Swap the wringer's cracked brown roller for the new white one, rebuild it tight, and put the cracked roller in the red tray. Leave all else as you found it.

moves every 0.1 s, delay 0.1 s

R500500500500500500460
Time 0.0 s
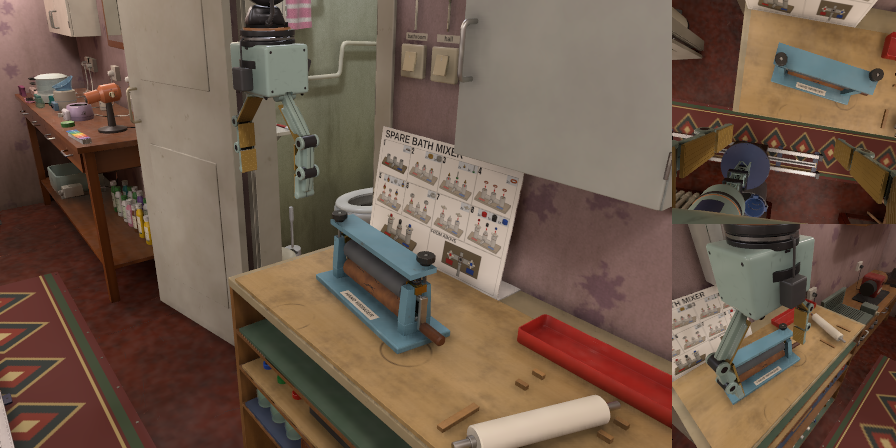C522 R472579486500600500561500421176e382420468

R501493501500505500460
R502482502500513500460
R503474504500524500500
R506474507500532500460
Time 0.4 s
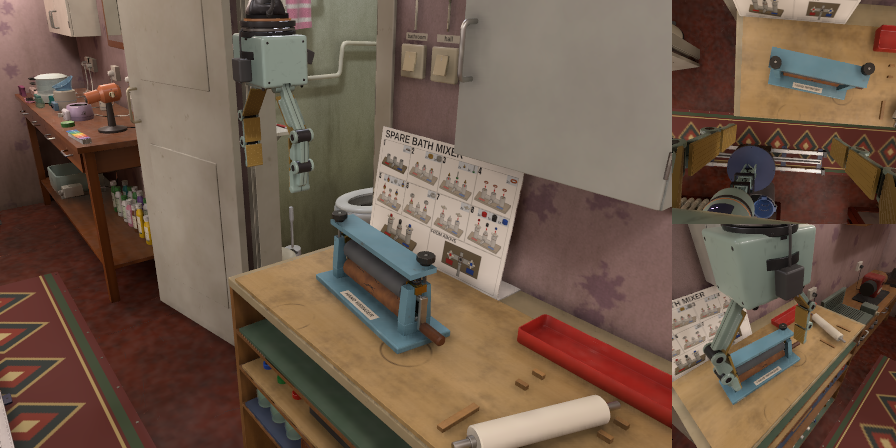C522 R473574487500600500550500414161e381419468

R510477511500537500460
R512481514500539501460
R513484516500539501460
R515487518500539500460
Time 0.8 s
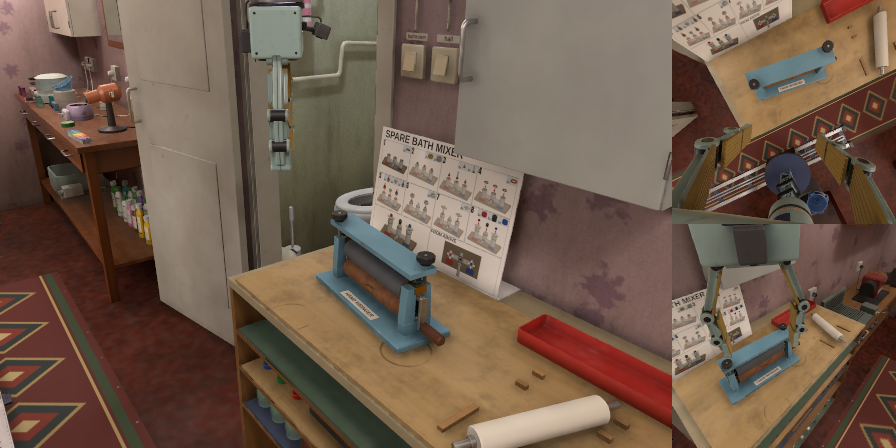C522 R477564491500600500496500400115e378418469

R516489519500539500460
R517490520501539500460
R518493520501539499469
R517495520501539499500
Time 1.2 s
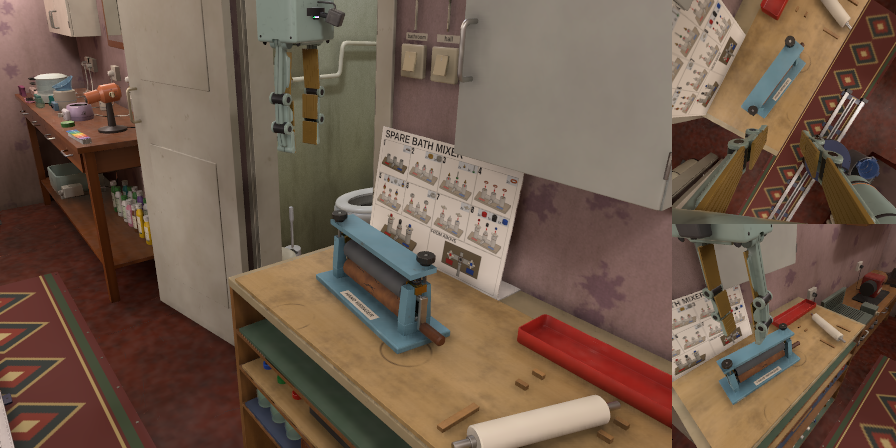C522 R484559500499600500441499419057e382420473

R518498521500539499500
R518502521500539500500
R517508520501539499500
R515513517501540499500
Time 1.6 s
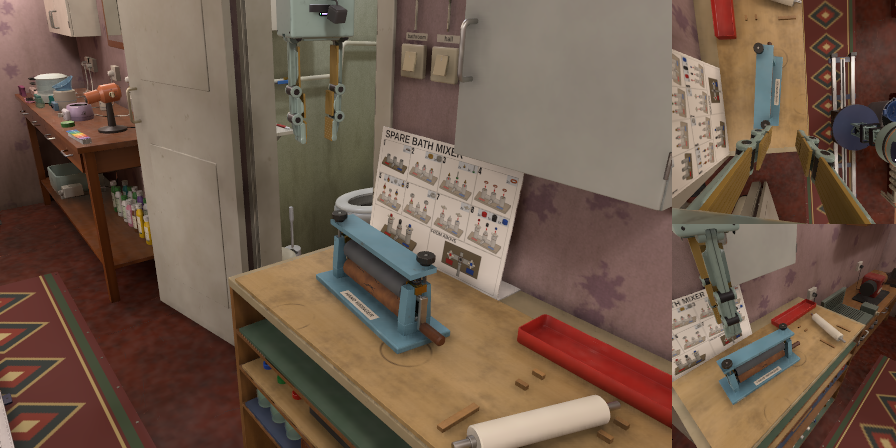C522 R492559510499600499404499472048e390426479

R512518514501540499500
R510523512501539499500
R506526508500538499500
R504527505500537499500
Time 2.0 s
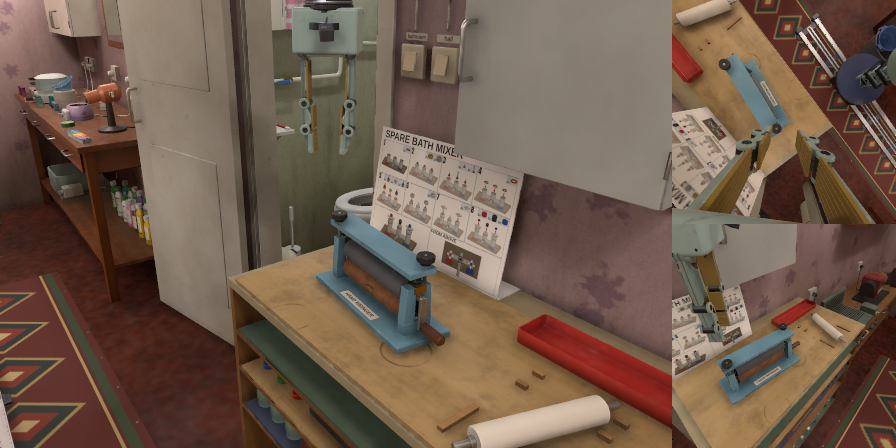C522 R497568515499600499405499530048e397431482

R503528503501532499500
R501524501501523499500
R500515501501513499500
R500507501
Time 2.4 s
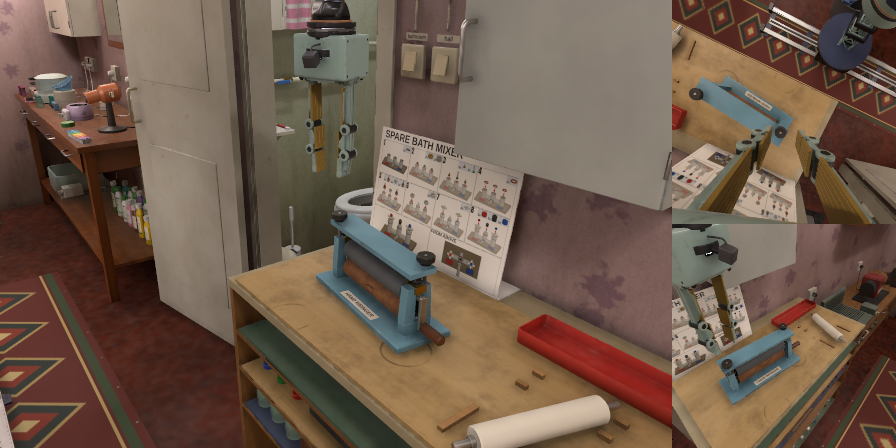C522 R497578516499600500422499562048e401434484

hold
hold
R500501500
R502509502
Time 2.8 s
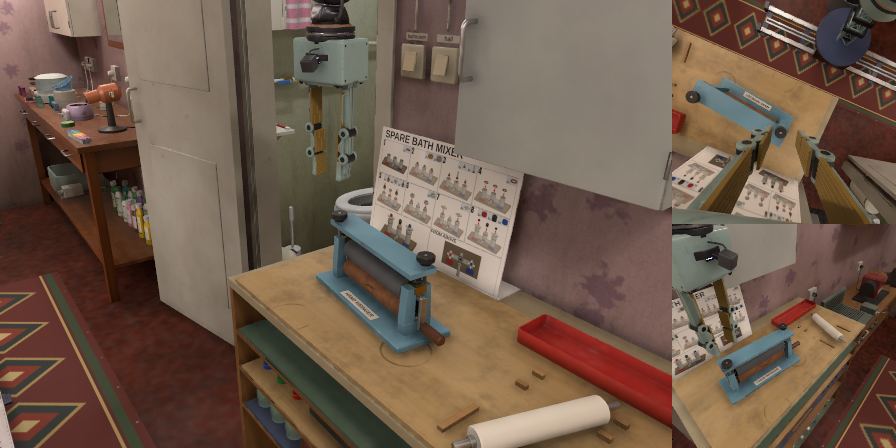C522 R497579516500600500422500562048e401434484

R505519503
R508530505
R509533506
R508528506
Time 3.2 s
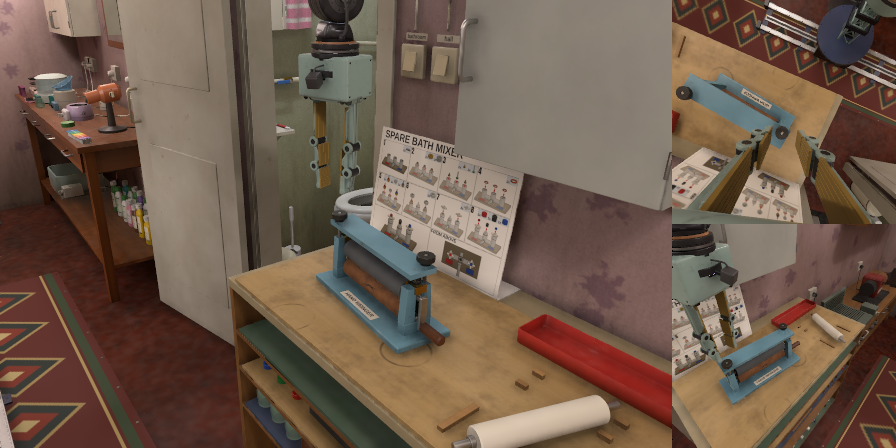C522 R500590518499600500422499562048e408440486

R506520504
R502509501
R500503500500500499500
hold
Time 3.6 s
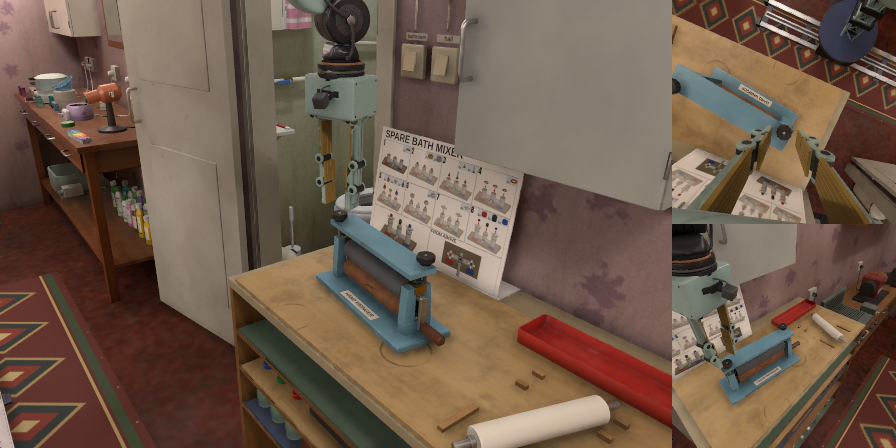C522 R502595519499600500422500562048e411443488

hold
R500505500
R500509500
R500514500
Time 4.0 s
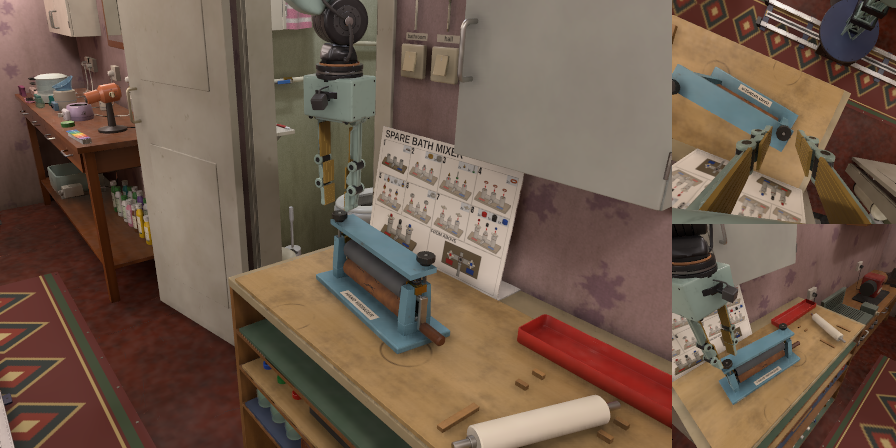C522 R502597519500600500422500562048e411443488

R500515500
R500513500
R500510500
hold
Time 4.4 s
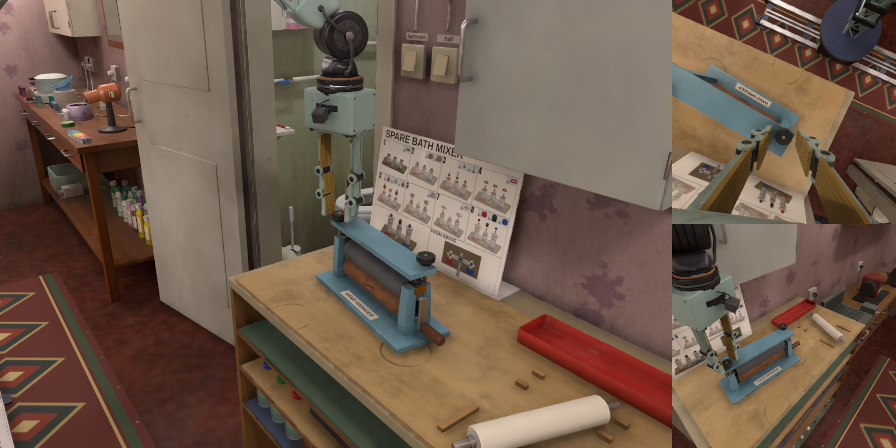C522 R502603519500600500422500562048e413446489

R500501500
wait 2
R500500500500500500460
R500500500500500500460
R500500500500500500460
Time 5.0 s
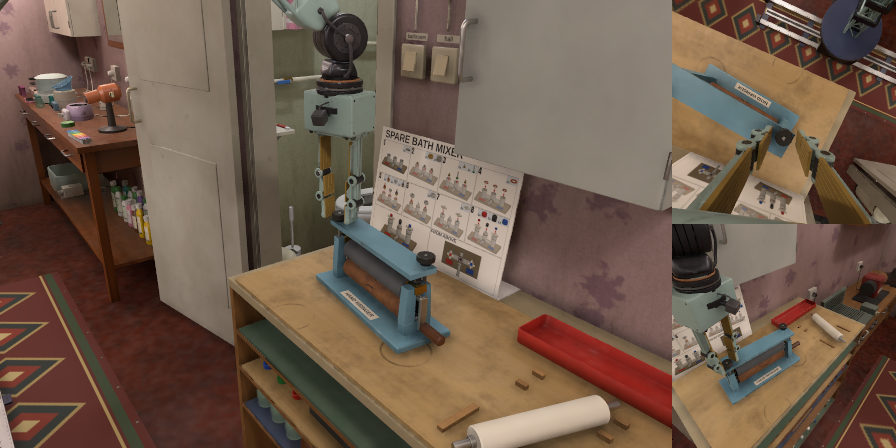C522 R502603519500600500422500562048e413446489

R500500500500500500460
R500500500500500500465
hold
R500500500500498500500
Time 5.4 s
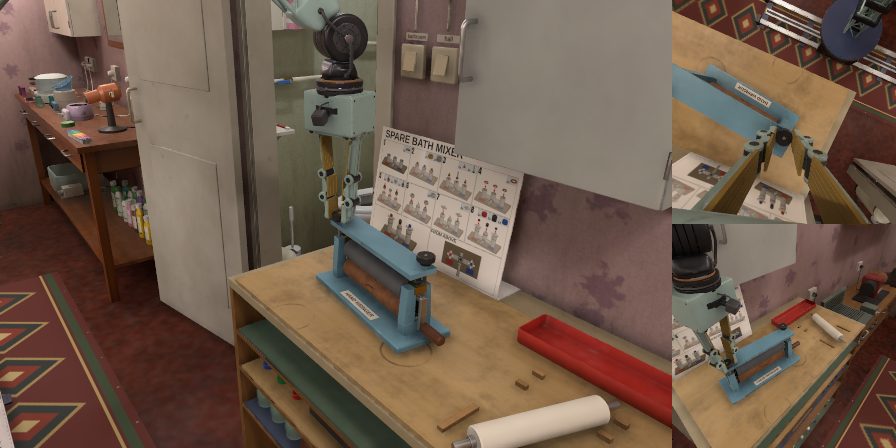C522 R502603519500600500422500562030e413446489

R500500500500484500500
R500500500500468500500
R500500500500459500500
R500500500500458500500
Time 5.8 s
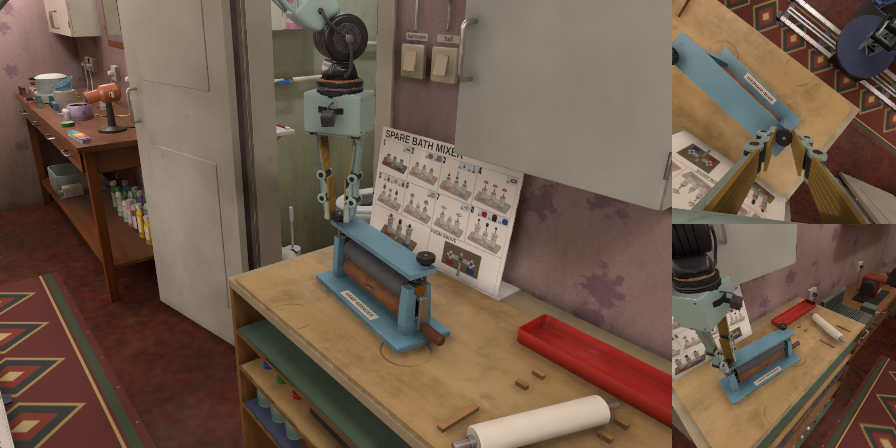C522 R502603519500600500407500535030e414446489

R500500500500459500500
R499500500500459500500
R499500500500459500500
R499500500500460500500
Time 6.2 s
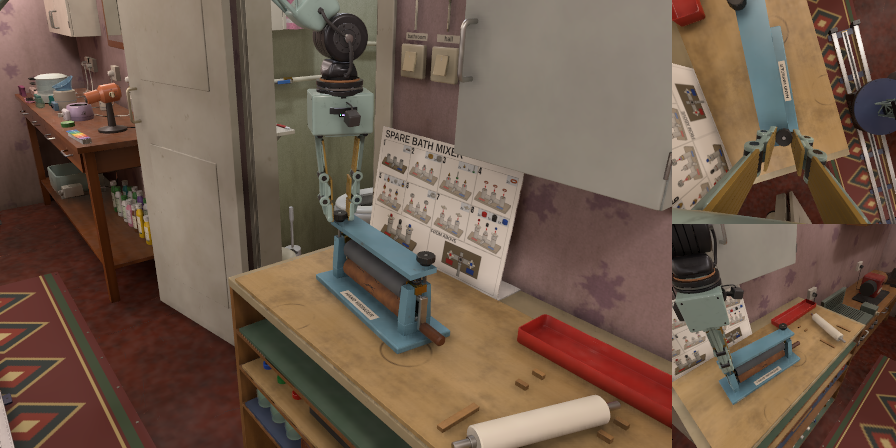C522 R502603519500600500406500467030e413446489

R500500500500460500500
R500500500500460500500
R499500500500460500500
R499500500500459500500
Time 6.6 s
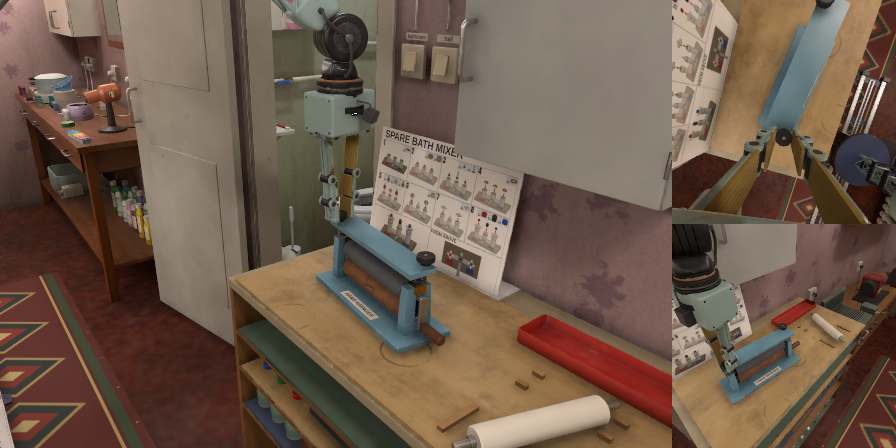C522 R502603519500600500440500420030e413446489

R499500500500459500500
R499500500500460500500
R499500500500460500500
R499500500500459500500
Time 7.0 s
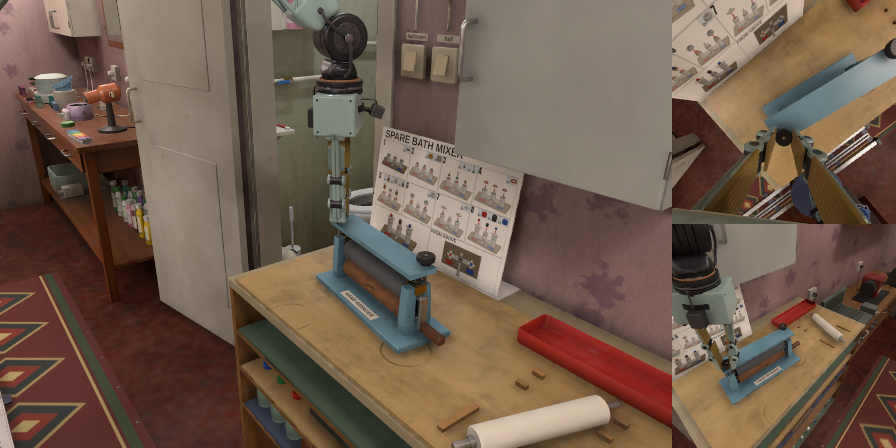C522 R502603519500600500490500401030e413446489

R499500500500459500500
R499500500500460500500
R499500500500460500500
R499499500500459500500
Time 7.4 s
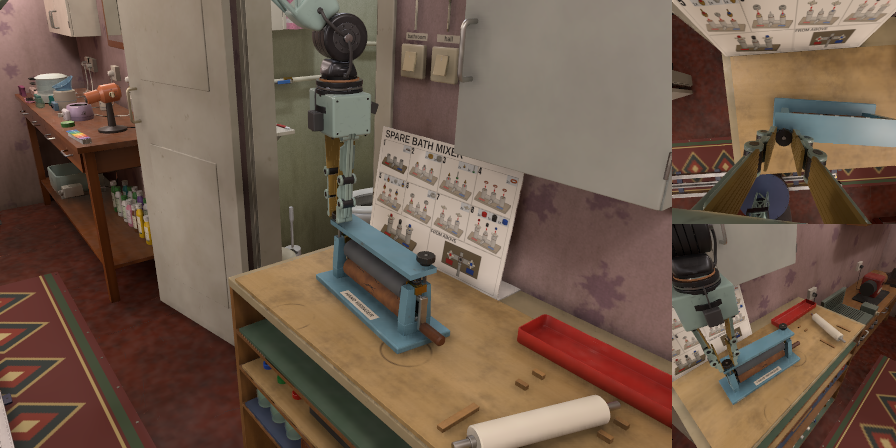C522 R502603519500600500548500412030e413445489

R499499500500459500500
R499499500500460500500
R499499500500460500500
R500499500500459500500
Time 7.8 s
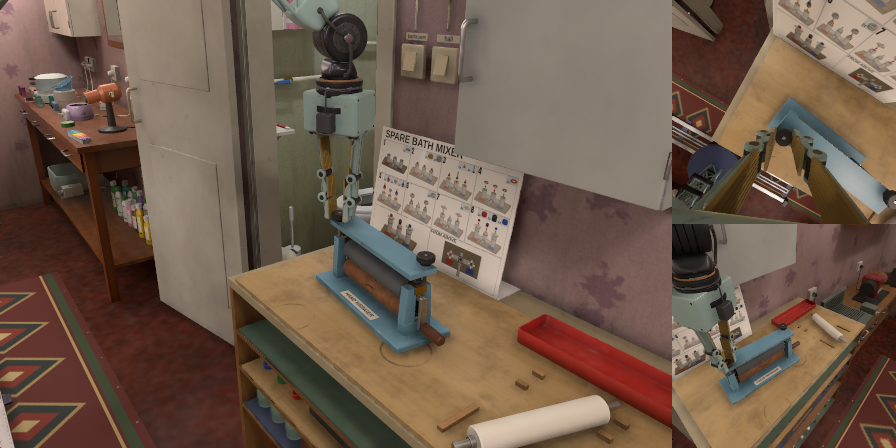C522 R502603519500600500593500463030e413445489

R500499500500459500500
R499499500500459500500
R499499500500460500500
R500499500500460500500
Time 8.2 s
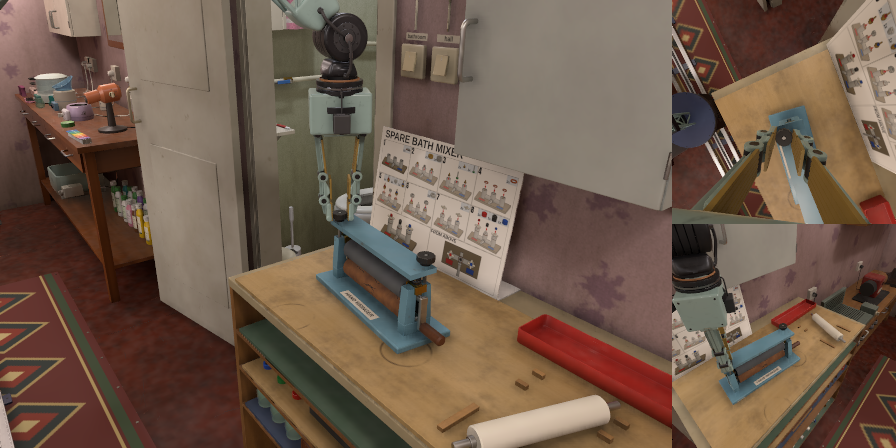C522 R502603519500600500599500515030e413445489

R500499500500459500500
R500499500500459500500
R500499500500460500500
R500499500500460500500
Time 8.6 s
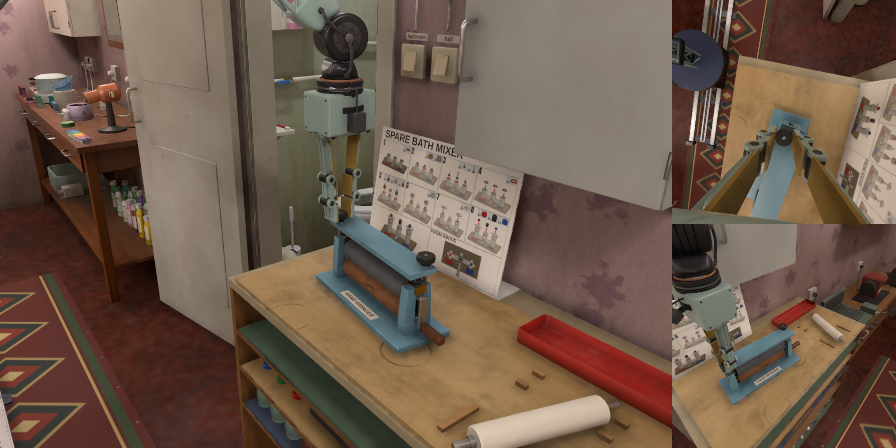C522 R502603519500600500567500574030e413446489

R500499500500459500500
R500499500500464500500
R500499500500480500500
hold
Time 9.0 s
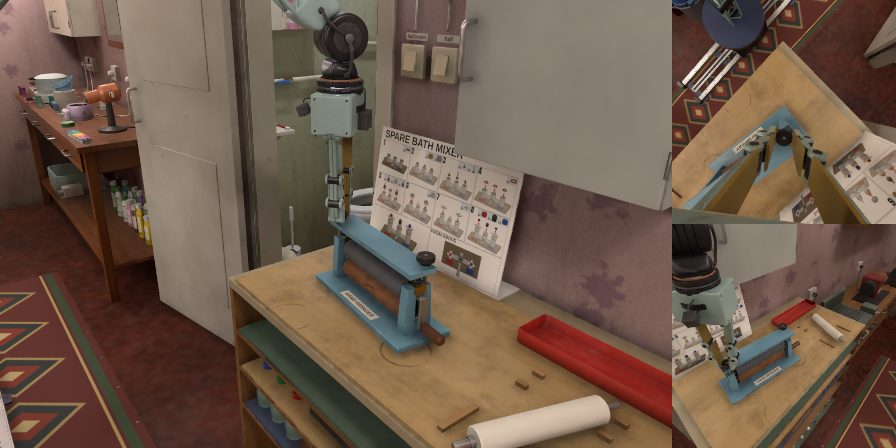C522 R502603519500600500526500596030e413446489

hold
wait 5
R500498500500500500512
hold
hold
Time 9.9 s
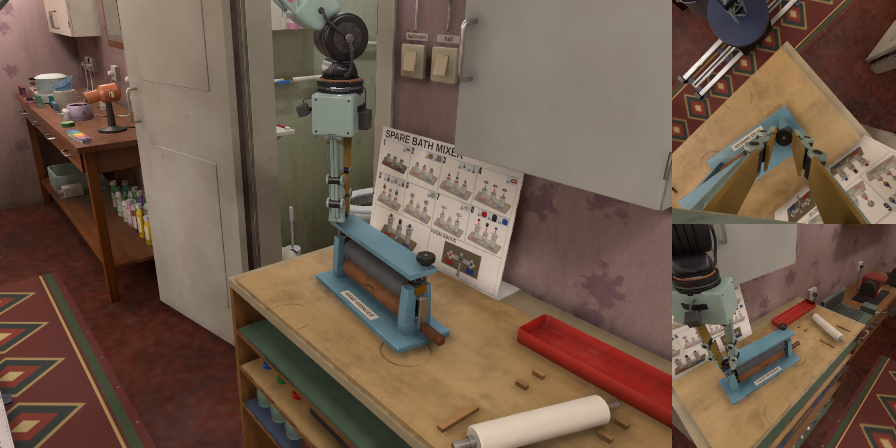C522 R502603519500600500525500597030e413446489

hold
R500501500500505500500
R499501500500520500500
R500500500500534500500
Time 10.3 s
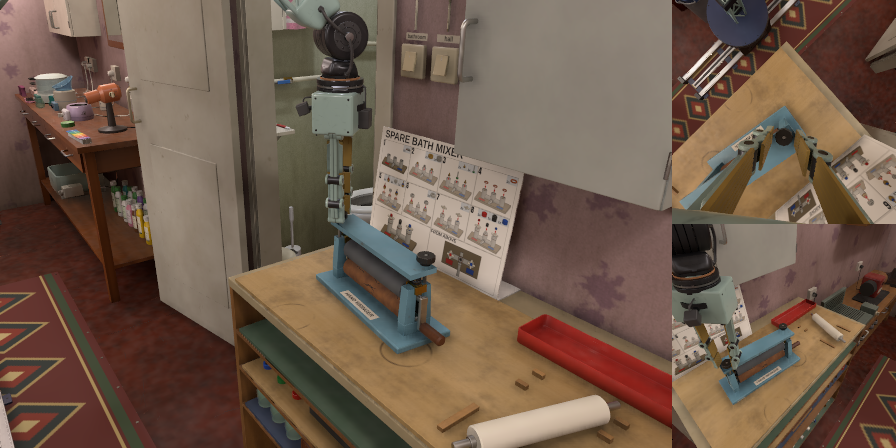C522 R502602519500600500531500595043e413445489

R500500500500540500500
R500500500500541500500
R500500500500540500500
R500500500500540500500
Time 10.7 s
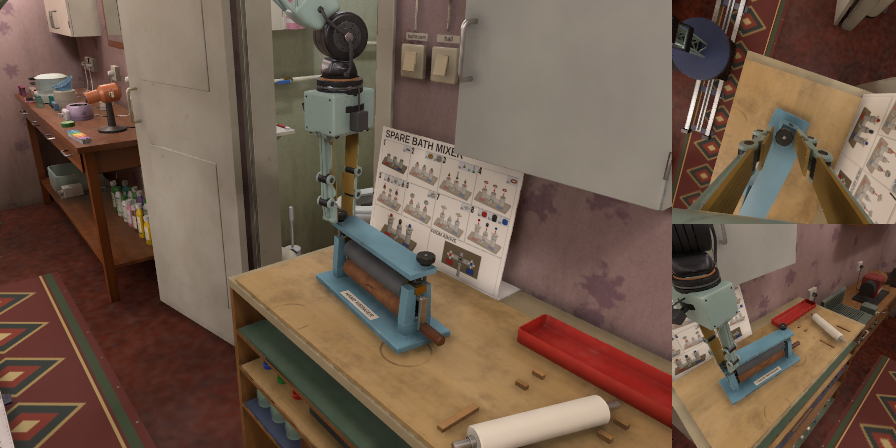C522 R502602519500600500574500567043e413445489

R500500500500541500500
R500500500500541500500
R500500500500540500500
R499500500500540500500
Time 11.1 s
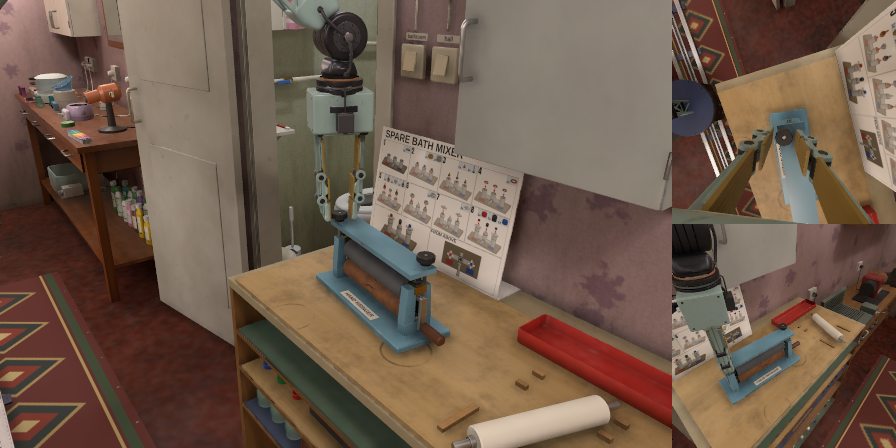C522 R502602519500600500600500506043e413445489

R500500500500540500500
R500500500500540500500
R500500500500541500500
R500500500500541500500
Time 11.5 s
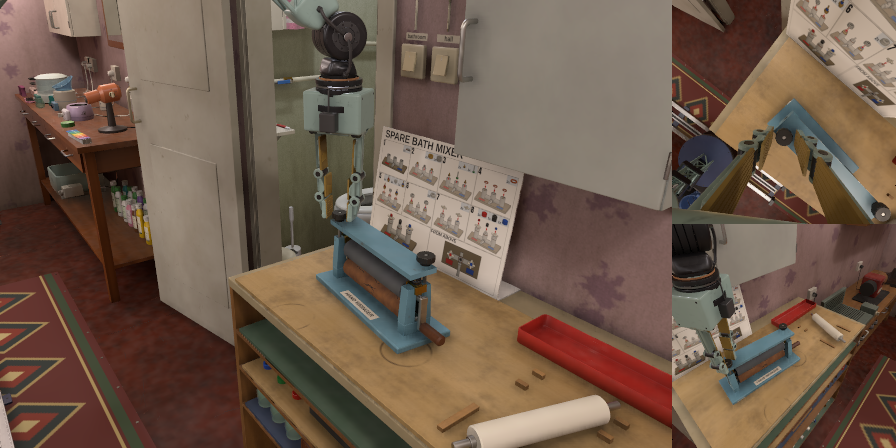C522 R502602519500600500585500448043e413445489

R500500500500540500500
R500500500500540500500
R500500500500540500500
R500500500500541500500
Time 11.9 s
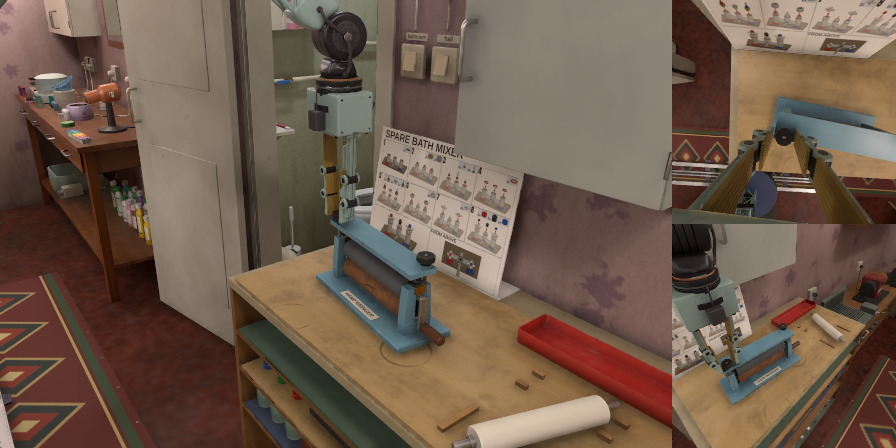C522 R502602519500600500540500408043e413445489

R500500500500541500500
R500500500500540500500
R500500500501540500500
R500500500501540500500
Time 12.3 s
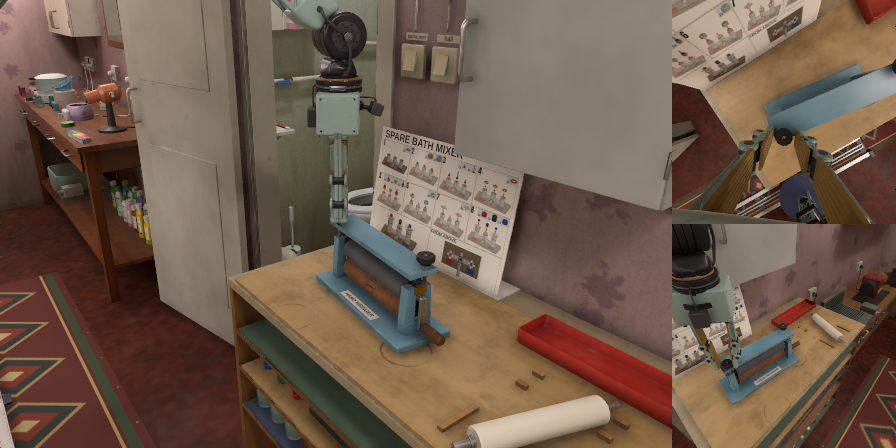C522 R502602519500600500488500401043e413445489

R500500499500541500500
R500500500500541500500
R500500500500540500500
R500500500500540500500
